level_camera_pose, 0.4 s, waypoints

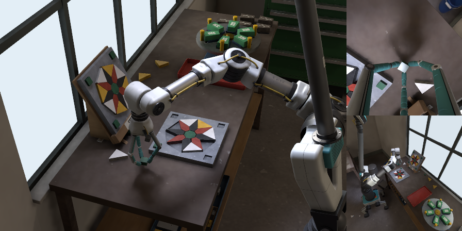R -120 1131 1198, 0 100 0, -99 0 16, 28, tips 0 -21 199, 18 10 199, -18 10 199. Base. Camera 1974, -1 61 79, 100 1 0
R470783549500600500401500516028t500500500i500500500m500500500 B500500500

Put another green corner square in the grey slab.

R502779573500600501403500523014t500505499i491496497m509496497
